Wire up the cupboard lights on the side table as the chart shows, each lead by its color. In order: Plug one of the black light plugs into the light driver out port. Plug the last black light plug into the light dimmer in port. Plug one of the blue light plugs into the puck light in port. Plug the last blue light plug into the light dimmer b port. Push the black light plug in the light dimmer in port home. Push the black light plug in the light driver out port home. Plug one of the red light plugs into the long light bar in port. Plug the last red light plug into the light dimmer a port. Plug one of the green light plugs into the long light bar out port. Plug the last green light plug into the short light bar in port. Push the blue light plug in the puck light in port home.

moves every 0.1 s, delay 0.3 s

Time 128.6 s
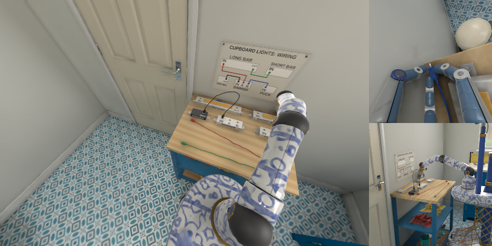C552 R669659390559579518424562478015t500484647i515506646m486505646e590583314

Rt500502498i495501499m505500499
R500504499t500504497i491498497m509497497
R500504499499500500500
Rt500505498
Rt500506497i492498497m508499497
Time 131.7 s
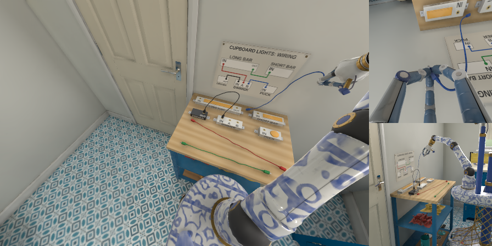C552 R655577375517582555451458577006t500493644i513505646m489504645e589549284

R455495524507512516500
R448497526505508511500
R448492524
R455485520501501502500t500499501i484498493
R467480513
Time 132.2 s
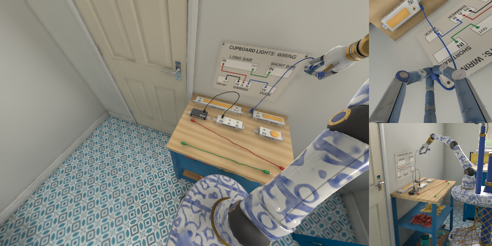C552 R634572387506577564487437577006t500492644i513505646m489505645e582544284

R477479507
R484477500i484498492
R486475493
R480476484
R472480476
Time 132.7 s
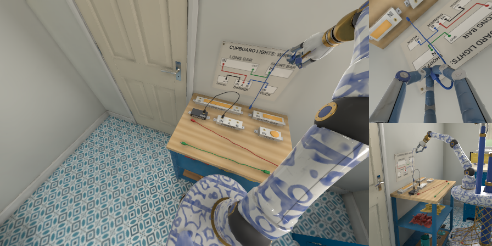C552 R618563393506576565488436576007t500492645i513505646m489505645e574542286

R461484467
R454489461
R449494458
R448498458
R448499457
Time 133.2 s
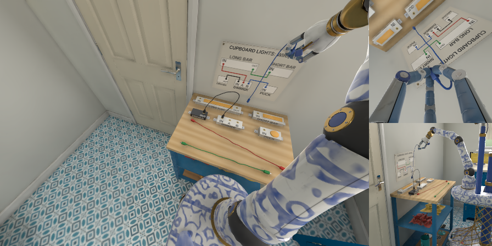C552 R601553379506576565488436576007t500492645i513505646m489505645e561531270

R448499457m514499494
R448499457
R448500458
R449504459
R451509460499500501500
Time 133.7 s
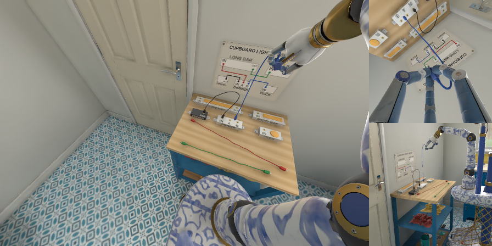C552 R574552357506575565488436576007t500492645i513505646m489505645e539527244

R458513466
R467515474
R478516483
R486515490
R494509495
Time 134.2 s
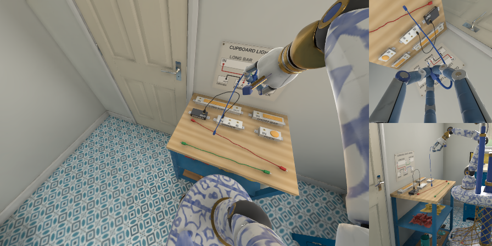C552 R552558338506575565488436576007t500492645i513505646m489505645e524533222

hold
R500500500
hold
hold
hold
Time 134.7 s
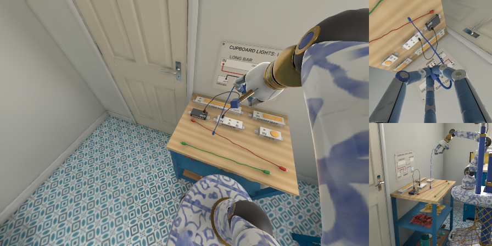C552 R548562335506576565488436576007t500492645i513505646m489505645e522535219

R504511499
R509522497m514498493
R515532494
R521538492
R526543491
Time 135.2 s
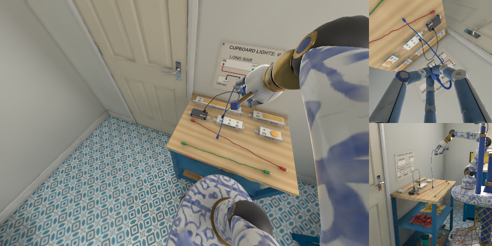C552 R549566335506576565488436576007t500492645i513505646m489505645e522535218

R529545491
R532545491
R535543492500500500500
R537542494
R539541496
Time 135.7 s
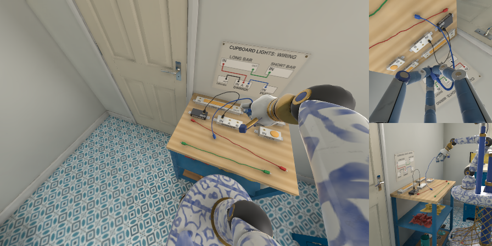C552 R563588331506576565488436576007t500492645i513505646m489505645e526535216

R540539498
R541538501500500500500
R542537506
R543536510e530489548
R543534515e524492562
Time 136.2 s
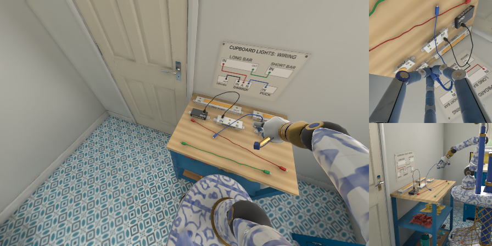C552 R584609329505576565488436576007t500492645i513505646m489505645e540530225

R543532520
R542529527501501499500
R540526533501501498500
R537525538
R532525539
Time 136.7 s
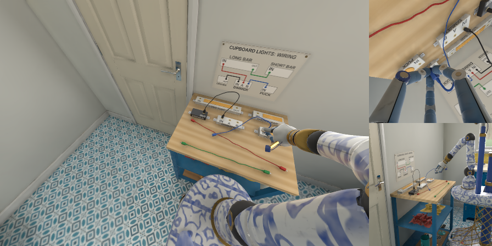C552 R603626336504577564488437577007t500492645i513505646m489505645e551527249

R525524535
R517524529
R509521518
R503518508
R500510503
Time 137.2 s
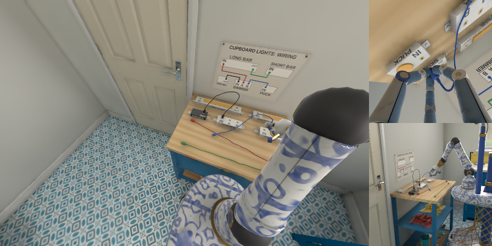C552 R619641355505577564488437577007t500492645i513505646m489505645e561539288

hold
hold
R499500500
hold
R500500500
R501501500502500500500
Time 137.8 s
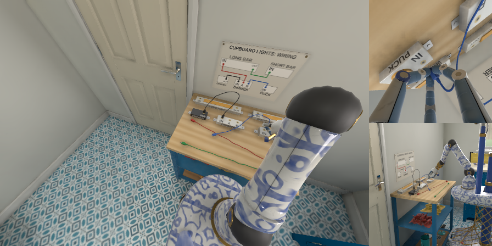C552 R620646357505576564488437576007t500492645i513505646m489505645e563541292

R502503499504500500500
R502504499504500500500
R502504499504500500500
R502504499505500500500
R502504498505500500500
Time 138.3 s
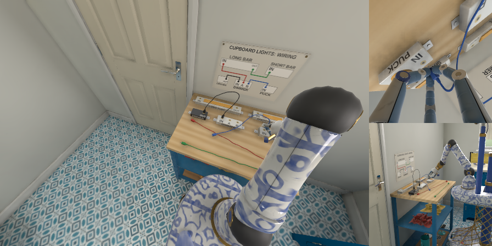C552 R620647357505574567488434574007t500492645i513505646m489505645e565542293

R501505499
R501505499
R501504500
R500503500
R500504500
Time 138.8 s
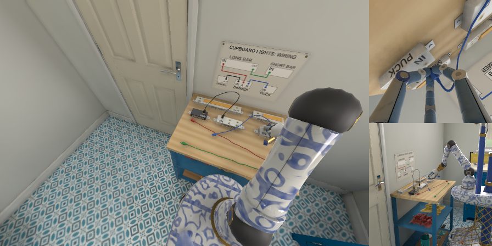C552 R621650356505570571488429570007t500492645i513505646m489505645e567544294

R500504500
R500504500
R500505501
hold
hold
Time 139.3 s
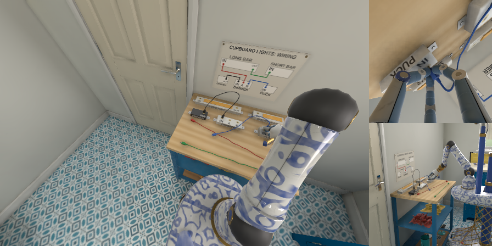C552 R621651356505570571488429570007t500492645i513505646m489505645e568545296

hold
R500503502t501505497i477492486m521494487
Rt501510494i473489481m526490482
R500502502t501510494i472489480m527490482
Rt501508495
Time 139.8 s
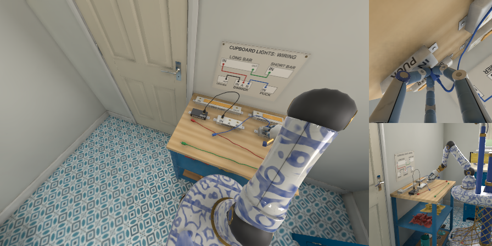C552 R621652356505570572488429570007t500492644i513506645m489506645e569545296

R501503502t501507496i473491482
R501505502t501507496m526491483
R501507502t501507497
R500509502t501506497
R500510503t501506497
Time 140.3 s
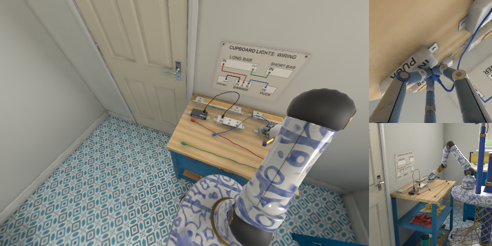C552 R622652357505570572488429570005t500494643i513506645m490506644e569546296

R501512503t501505497i473490481m526491483
R501501501500500500500t500511493i477487484m522487485
R500500503
Ri477488485
Rm522489486
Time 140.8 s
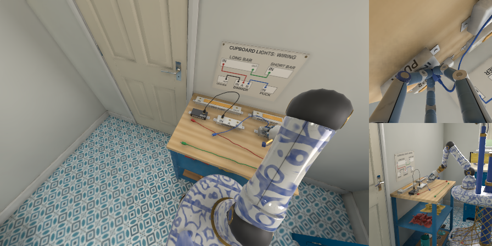C552 R621654356505569572488429569005t500495643i513507645m490506644e569547297

hold
hold
R501501502499500500500i477490487m521490487
R500500502499501500500t500506497i489495495m510495495
R500499500t500499500i499500500m501500500
Ri501501500m499501500
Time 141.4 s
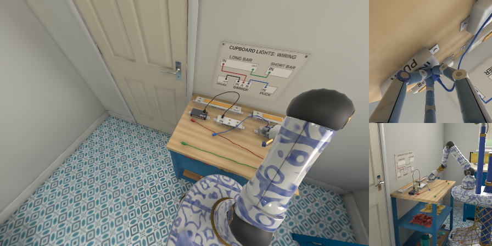C552 R621653357505570571488429570005t500494643i513505645m490505645e569546297

R500498499t500499499i501501499
R501495499t500498500i501501499m499501499
R501492499t500498500i501501499m499501499
R500490499
R500489499t500496504i502504502m500501502
